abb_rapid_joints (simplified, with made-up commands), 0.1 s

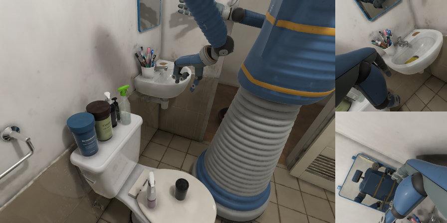R joints 161 128 -12 142 -39 35 -6, 563 -258 1248, 67 74 11, 74 -66 -8, 154, tips 26 -17 196, 37 167 199, 7 168 200, -22 168 194. L joints 96 17 27 133 -1 73 -40, 448 96 890, 12 -8 -99, -94 30 -14, 47, tips 27 -25 198, 27 -125 200, 11 -70 120, -18 -65 107. Torso joints 446. Camera 253 954 1330, 25 -77 -59, -93 -36 6
T_ROB_R: MoveAbsJ [161.1,127.6,-12.3,142.0,-38.5,35.2,-5.6], v10, fine, tool0;
T_ROB_R: g_MoveTo 153.6;
T_ROB_R: Set_thumb [26.3,-17.3,196.4];
T_ROB_R: Set_index [37.1,167.0,198.5];
T_ROB_R: Set_middle [7.0,167.8,199.6];
T_ROB_R: Set_ring [-22.1,168.4,193.7];
T_ROB_L: MoveAbsJ [96.0,17.2,27.3,133.1,-0.5,72.7,-40.5], v10, fine, tool0;
T_ROB_L: g_MoveTo 47.0;
T_ROB_L: Set_thumb [26.7,-24.6,197.6];
T_ROB_L: Set_index [26.7,-125.1,199.8];
T_ROB_L: Set_middle [10.6,-69.9,119.6];
T_ROB_L: Set_ring [-18.5,-64.5,106.6];
Set_torso [445.6];

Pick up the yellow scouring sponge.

T_ROB_R: MoveAbsJ [161.0,127.7,-12.3,141.9,-38.8,34.9,-5.5], v20, fine, tool0;
T_ROB_L: MoveAbsJ [96.2,12.4,37.5,128.7,14.5,73.2,-38.2], v500, fine, tool0;
T_ROB_L: g_MoveTo 47.8;
T_ROB_L: Set_thumb [26.6,-24.4,197.6];
T_ROB_L: Set_index [26.7,-125.2,199.8];
T_ROB_L: Set_middle [10.5,-70.3,120.3];
T_ROB_L: Set_ring [-18.5,-64.5,106.9];
Set_torso [447.5];
